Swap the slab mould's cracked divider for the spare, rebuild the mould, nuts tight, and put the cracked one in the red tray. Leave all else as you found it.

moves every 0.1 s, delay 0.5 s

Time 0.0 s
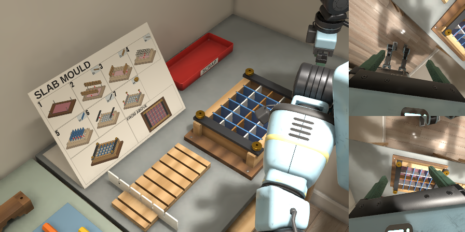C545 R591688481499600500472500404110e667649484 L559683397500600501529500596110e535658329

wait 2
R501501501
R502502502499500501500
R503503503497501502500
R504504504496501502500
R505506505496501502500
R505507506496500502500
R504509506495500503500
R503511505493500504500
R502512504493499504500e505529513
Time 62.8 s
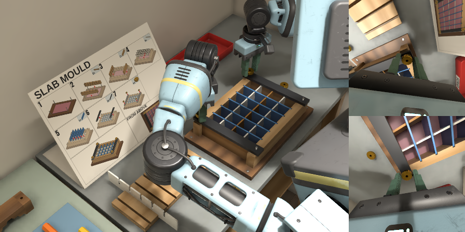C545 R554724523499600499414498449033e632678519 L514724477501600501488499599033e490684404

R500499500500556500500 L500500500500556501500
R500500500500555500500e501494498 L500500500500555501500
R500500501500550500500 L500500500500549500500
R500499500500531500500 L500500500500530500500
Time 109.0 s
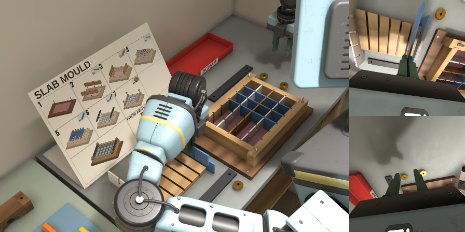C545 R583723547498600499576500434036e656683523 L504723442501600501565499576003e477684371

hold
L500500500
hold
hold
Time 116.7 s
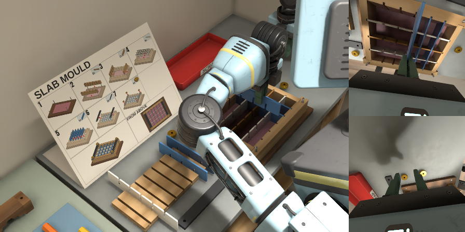C545 R583723547498600499576500434036e656683523 L557715481501600501566499575003e509674421

L457501465
L457501465
L458500466
L458500466e480504455
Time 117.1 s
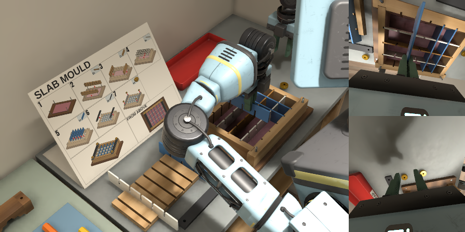C545 R583723547498600499576501434036e656683523 L548715475501600501566499575003e501674414

L458500466499499501500e483503454
L458500466e486506455
L459503467e489508457
L462511470
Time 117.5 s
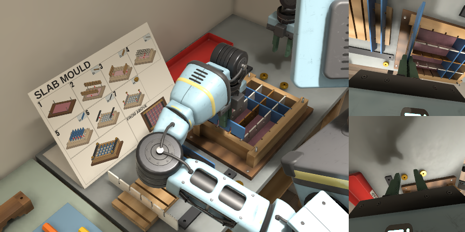C545 R583723547498600499576500434036e656683523 L527716458501600501566498575003e487677396

L470518476
L485526487
L496529497
L500527501
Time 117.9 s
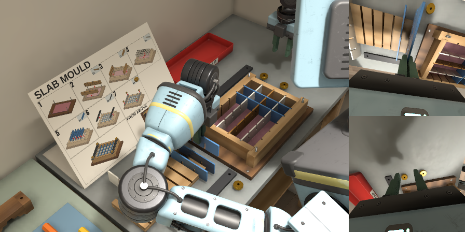C545 R583723547498600499576501434036e656683523 L509716444500600501565499576003e479680377

L500520500
L500510500
hold
hold
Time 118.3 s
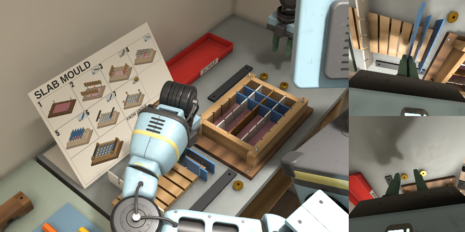C545 R583723547498600499576501434036e656683523 L498725436500600501565500576003e476685363

hold
hold
hold
hold
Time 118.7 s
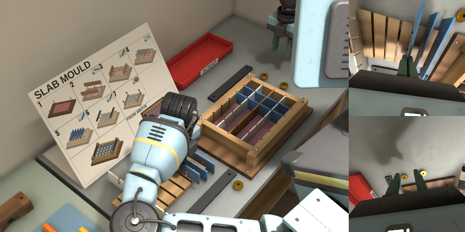C545 R583723547498600499576501434036e656683523 L498732436500600501565500576003e476690362

L500503500
L500506500
L500507500
L500506500
L500505500
L500506500
L500506500
L500506500
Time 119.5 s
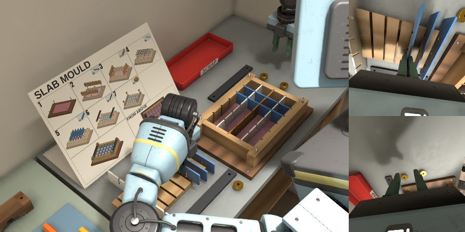C545 R583723547498600499576500434036e656683523 L498733436500600500565500576003e476690362

L500505500
L500504500
hold
hold
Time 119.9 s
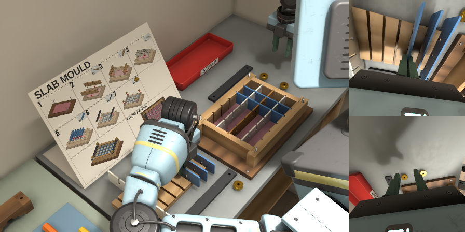C545 R583723547498600499576500434036e656683523 L498736436500600501565500576003e476691362

L500501500500500500514
hold
hold
hold
L500498500
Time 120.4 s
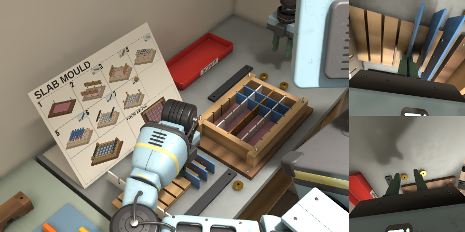C545 R583723547498600499576501434036e656683523 L498738436500600500565500576003e475692362

L500494500e500495499
L500486500e501489501
L500478500
R500500500 L502469502
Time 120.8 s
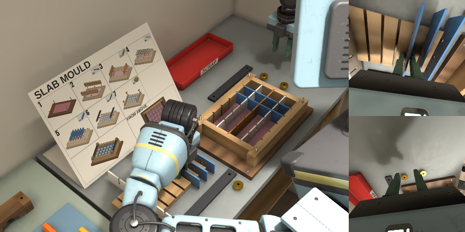C545 R583723547498600499576500434036e656683523 L498738436500600500565500576017e475692362

L504462504
L514465513
L530480525
L540494534e509489544
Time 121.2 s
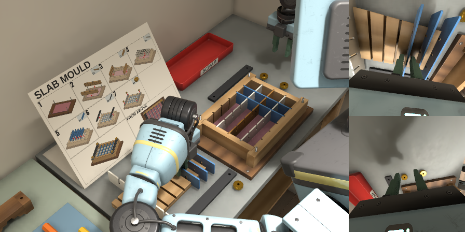C545 R583722547498600499576501434036e656683523 L498733436500600501565500576017e476690362

L543499537e512490546
L543500536e516492548
L543500536e519493547
L543500536e522493545
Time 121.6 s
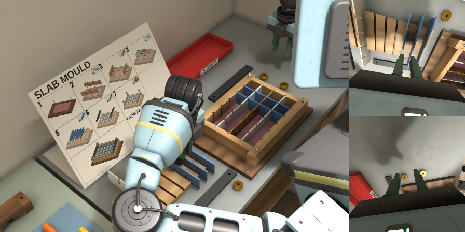C545 R583723547499600499576500434036e656683523 L503719440500600501565500576017e477684367

L544500536
L543499536
L543499536501501500500
L543499536
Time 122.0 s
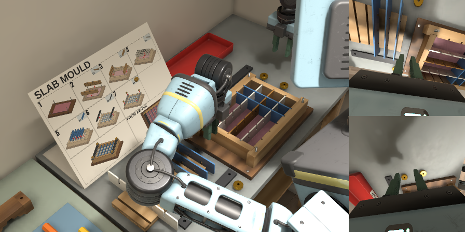C545 R583723547499600499576500434036e656683523 L521719455500600500565500576017e482680387

L543499537
L540504534
L535513530e534503527
L525521521e524507519
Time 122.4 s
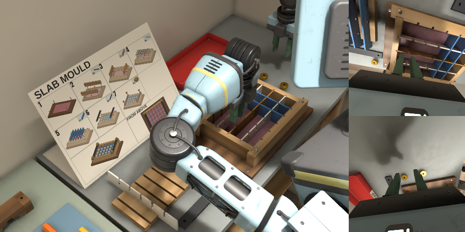C545 R583723547499600499576500434036e656683523 L541719471500600500565500576017e494677407

L511527510
L501528502
L499526499
L500518499
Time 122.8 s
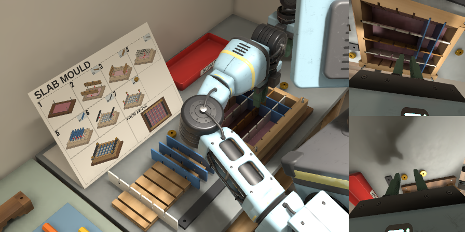C545 R583723547499600499576500434036e656683523 L559720485500600500566500575017e510677423

L500508500
hold
hold
hold
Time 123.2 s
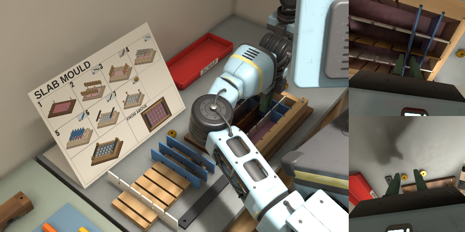C545 R583723547499600499576500434036e656683523 L563731489500600500566500575017e516681428

hold
hold
hold
L500500500500500500483
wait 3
L500498500
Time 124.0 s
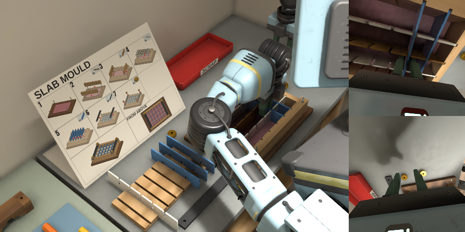C545 R583723547498600499576500434036e656683523 L563734489500600501566499575017e515684428

L500495500
L500488500
L500480500
L500474500
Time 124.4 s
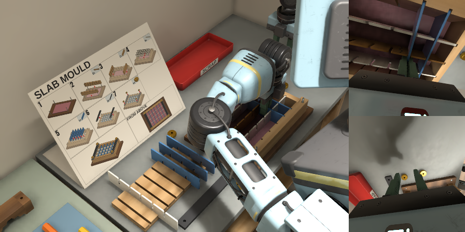C545 R583723547498600499576500434036e656683523 L563734489500600501566499575003e515684428

L500470500
L500470500
L500475500
L500485500
